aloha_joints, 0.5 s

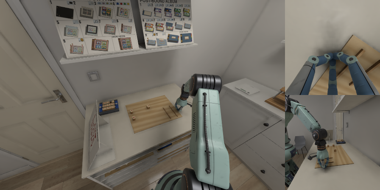R joints 38 53 77 5 45 -130, 466 -379 15, 1 0 -100, 3 100 0, 0, tips 0 -6 146, 6 4 146, -6 4 146. Torso joints 311. Base. Camera 47 177 722, 70 -29 -65, -39 -92 0
[0.670, 0.929, 1.347, 0.084, 0.794, -2.270, 0.00, 0.000, -0.006, 0.146, 0.006, 0.004, 0.146, -0.006, 0.004, 0.146, 0.311, 0.000, 0.000, 0.000]

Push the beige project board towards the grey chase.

[0.680, 0.919, 1.345, 0.086, 0.807, -2.281, 0.00, 0.000, -0.005, 0.145, 0.004, 0.004, 0.145, -0.003, 0.004, 0.145, 0.311, 0.000, 0.000, 0.000]
